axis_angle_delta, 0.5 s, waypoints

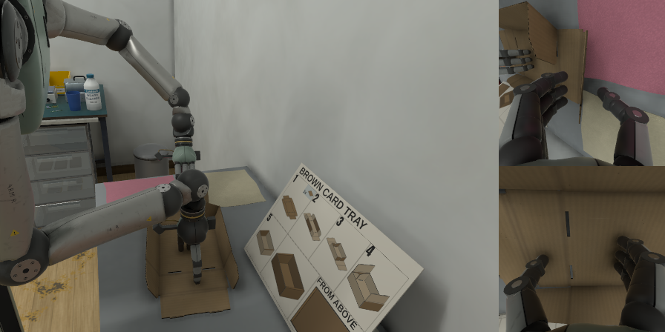R 398 -105 19, 1 1 -100, 11 99 1, 105, tips 0 -63 145, 23 60 147, 0 60 146, -23 60 147. L 454 186 59, -11 -54 -84, 17 82 -55, 46, tips 0 34 145, 23 -30 147, 0 -30 146, -23 -30 146. Base. Camera 202 -793 670, 39 80 -45, 91 -41 8

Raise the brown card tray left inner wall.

right position: -0.5 0.0 -1.8; rotation: -0.75 -0.01 0.66 1.0; gripper: 9.0; thumb: 0.0 0.8 0.3; index: 0.0 -0.5 0.2; middle: 0.0 0.0 0.1; ring: 0.0 0.0 0.1
left position: 0.0 -0.5 -0.8; gripper: 3.7; thumb: 0.0 -0.6 0.0; index: 0.0 0.4 0.0; middle: 0.0 0.5 0.0; ring: 0.0 0.5 0.0
